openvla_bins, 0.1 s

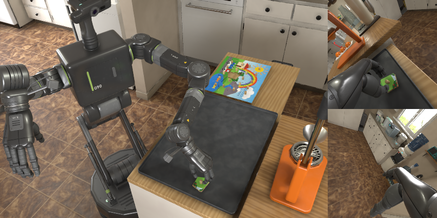R -348 128 850, 8 72 68, 14 67 -73, 96, tips 15 -12 123, 21 106 124, 4 106 125, -13 107 122, -28 104 102. L 147 275 1227, 9 73 68, -83 -33 45, 28, tips 15 -25 125, 24 -68 125, 7 -68 125, -9 -40 66, -21 -39 59. Base. Camera 1102, -8 -73 -68

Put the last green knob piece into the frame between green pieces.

128 128 128 128 128 128 255 128 128 128 128 128 128 128 128 128 128 128 128 128 128 128 128 128 128 128 128 128 73 128 128 128 128 128 128 128 128 128 128 128 128 128 128 128 128 128 128
